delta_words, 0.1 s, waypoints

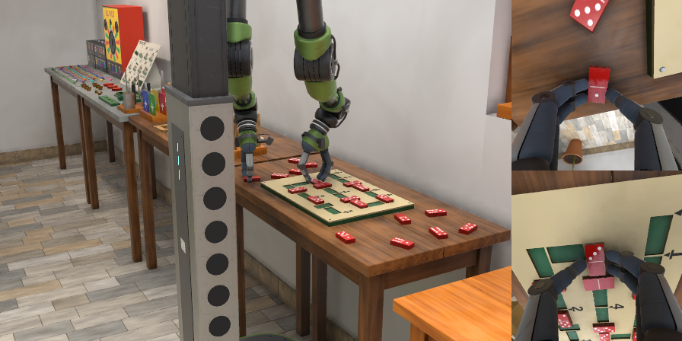R 176 615 1971, 0 100 0, 89 0 45, 28, tips 0 -23 145, 12 22 147, -12 22 147. L -34 633 2056, 0 100 0, 11 0 -99, 24, tips 0 21 146, 12 -20 147, -12 -20 147. Base. Camera 1452, -1 29 96, 100 2 0

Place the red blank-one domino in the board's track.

R right 8 up 20 near 15 cw 6 open 5t500498500i500504500m500504500 L right 1 up 12 away 2 tipaway 1 close 14t500496498i500504498m500503498 B501500500
